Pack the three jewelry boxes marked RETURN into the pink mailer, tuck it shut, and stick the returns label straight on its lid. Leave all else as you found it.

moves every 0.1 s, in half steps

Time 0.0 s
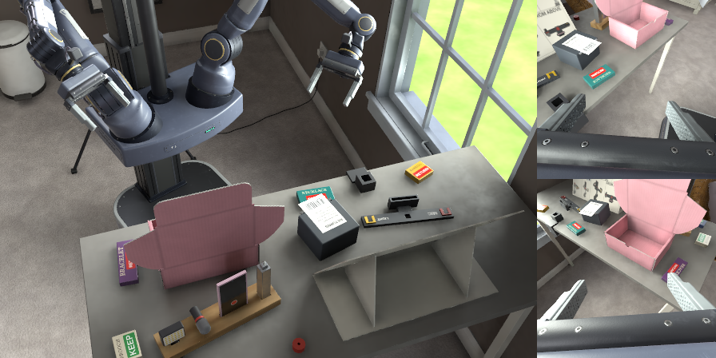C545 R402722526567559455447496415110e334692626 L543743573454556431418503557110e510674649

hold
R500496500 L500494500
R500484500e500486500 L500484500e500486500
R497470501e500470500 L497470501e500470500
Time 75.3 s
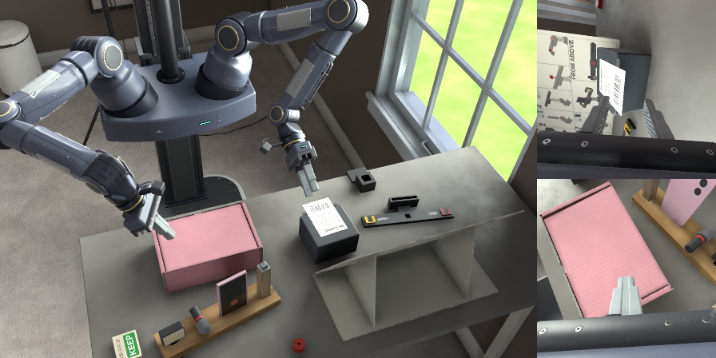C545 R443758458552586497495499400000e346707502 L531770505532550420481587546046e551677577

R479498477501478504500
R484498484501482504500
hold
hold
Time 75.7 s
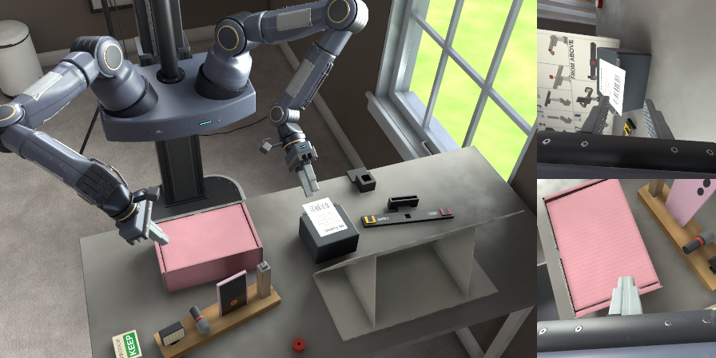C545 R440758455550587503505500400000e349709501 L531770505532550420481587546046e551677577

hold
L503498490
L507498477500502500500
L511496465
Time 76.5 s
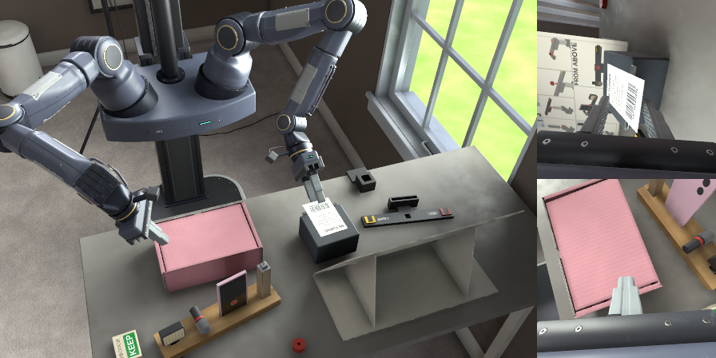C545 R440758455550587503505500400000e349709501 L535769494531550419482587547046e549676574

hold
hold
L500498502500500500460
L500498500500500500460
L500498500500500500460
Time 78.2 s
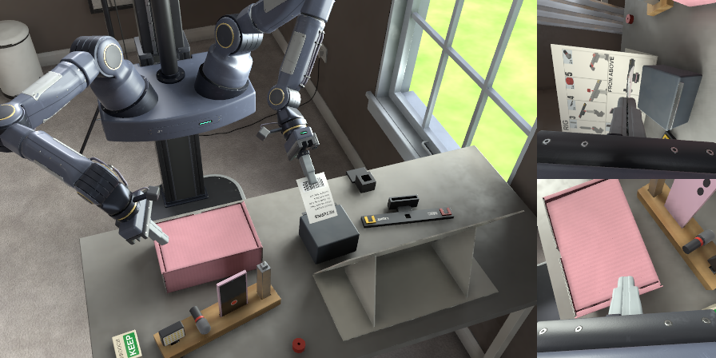C545 R440758455550587503505500400000e349709501 L529745490530550419482587547000e536655580

L392492476500502500500
L392498476e472516431
L394498478500502500500
L392498476500504500500
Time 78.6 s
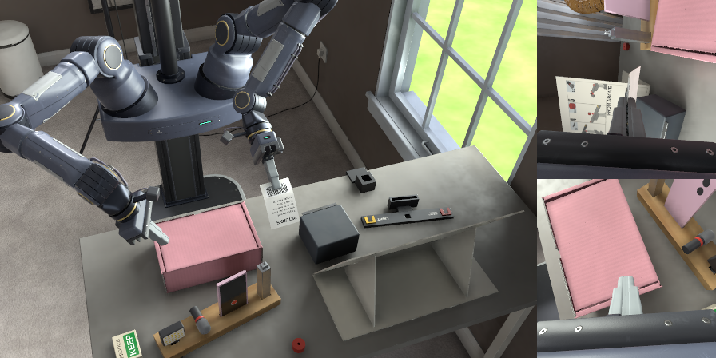C545 R440758455550587503505500400000e349709501 L506744484529550419483586547000e529656566

L390498476
L390500476498502500500
L394502476498502500500
L392504476500502500500
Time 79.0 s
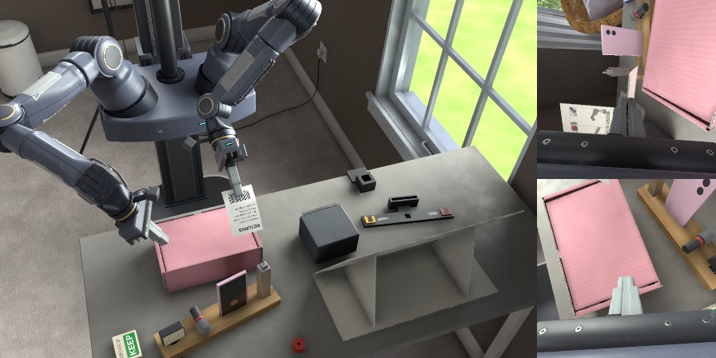C545 R440758455550587503505500400000e349709501 L480744478528550418484587547000e517660552

L396516477500502500500
L406528478
L430532483e451546450
L453526489
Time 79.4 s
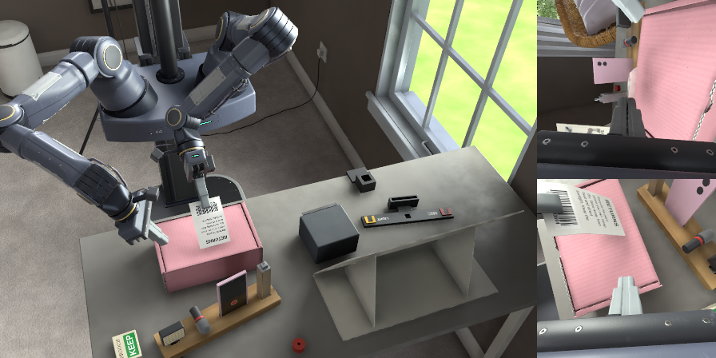C545 R440758455550587503505500400000e349709501 L464749474528550418484587547000e504668539

L478516497
L494504501
hold
hold
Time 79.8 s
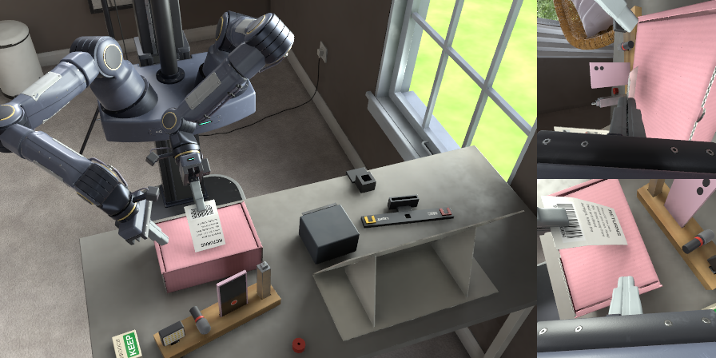C545 R440758455550587503505500400000e349709501 L461752473527550418484587547000e501671537

hold
R518502505 L501512504
R539506510 L501526508
R566510516500498500500 L498538516
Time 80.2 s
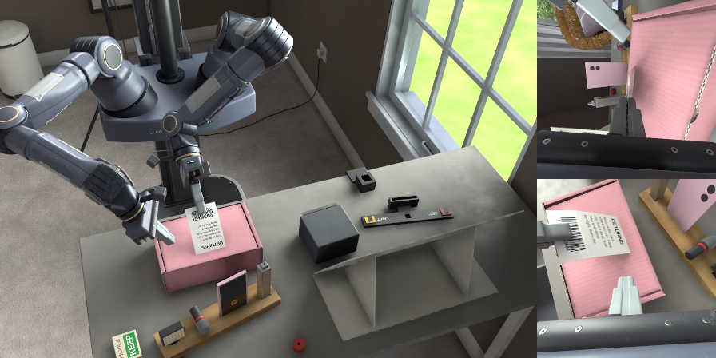C545 R445759456550587503505500400000e351709500 L461755474528550418484587547000e501672536

R584514519 L495542523
R592516522 L493540521
R590518521 L495538518
R564524516 L498530512
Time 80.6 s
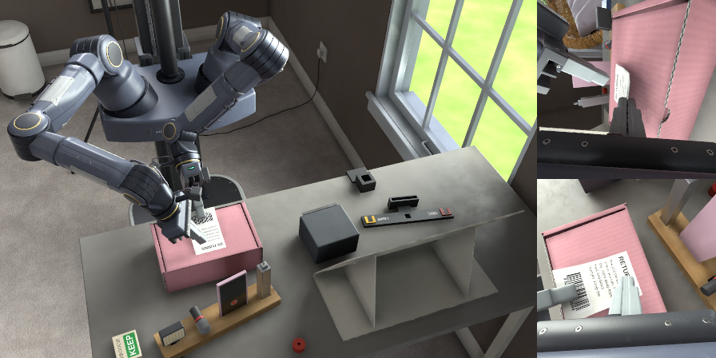C545 R464763460550587503506500400000e364710496 L459764478527550418484587547000e498678532

R533528507498500498500 L499524508
R514532504e512530498 L499514504
R504528501 L500502502500500500513
R500516502 L500494502
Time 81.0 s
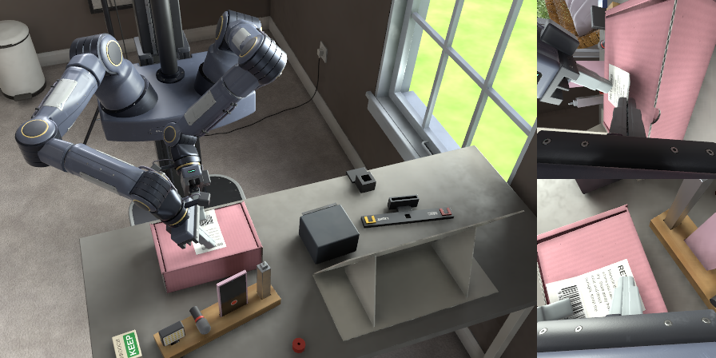C545 R467768460551586503506500400000e368714495 L459766478527550418484587547000e497681531

L500494502
hold
L499496506
L495494519
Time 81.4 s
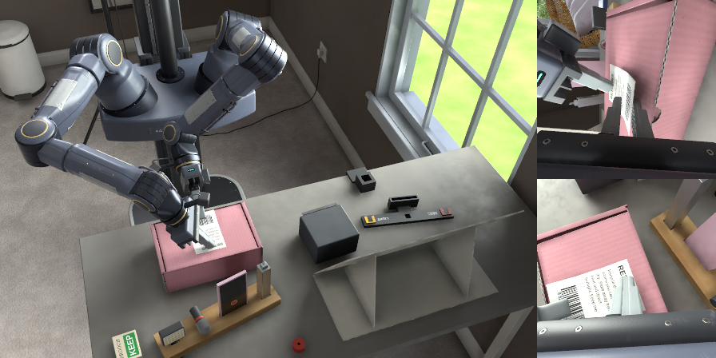C545 R467768460551586503506499400000e368715495 L459766479527550418484587547013e497680531

L493490535
L501480547502504500500
L517472551504510501500
L548462547506518503500e576446550
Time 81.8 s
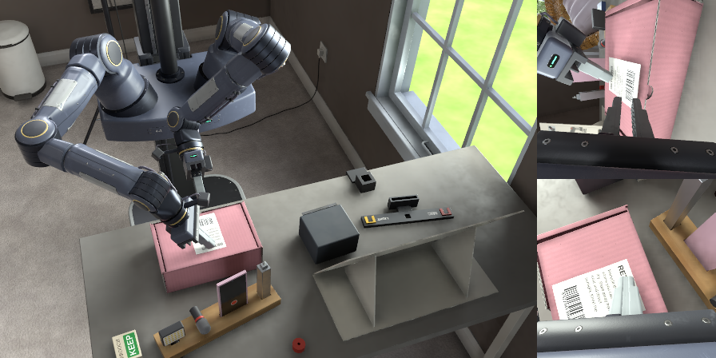C545 R467768460551586503506499400000e368715495 L460762487524551418486586549013e499676534

L570452543508524503540e605428580
R499500506 L585448543510526501540
R496492514 L584450545510526501540
R486490540 L586450545510524501540
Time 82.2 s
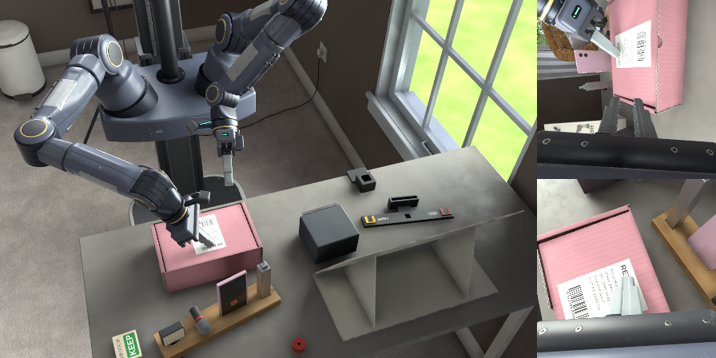C545 R466767462550586503506500400000e367714495 L478751497506558418495582557025e521659555

R479494560 L584450547510524499540
R483508546 L582452547510522499537
R493518517 L579454542508520501500
R500514502 L562466533508516501500
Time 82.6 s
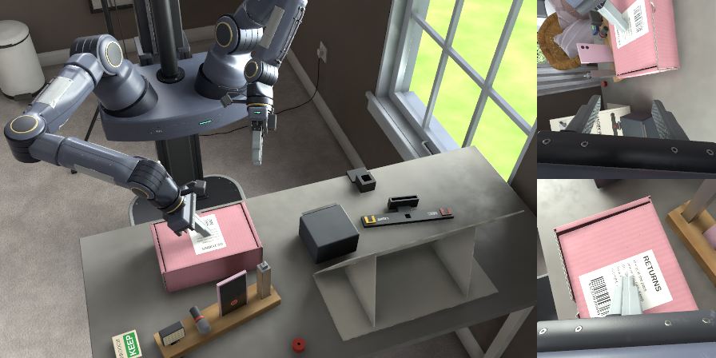C545 R464768469551586503506499400000e361713497 L493742505495562422503578562070e528644588

L545478525506512499500
R497500504 L523488511
R496492514
R488490539
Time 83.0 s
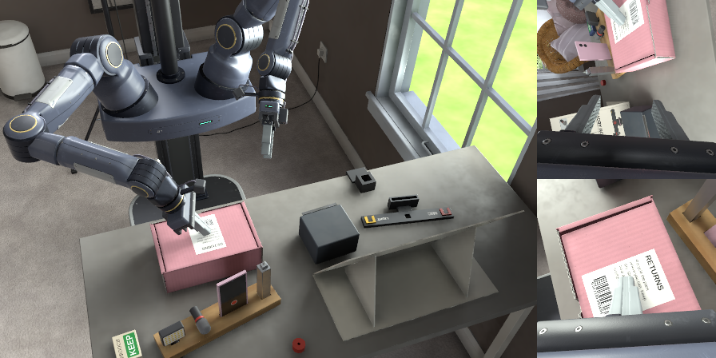C545 R463768471550586503506500400000e360713497 L500739508491564424507577564070e527641598

R479494560
R483510544
R493518517
R500514502
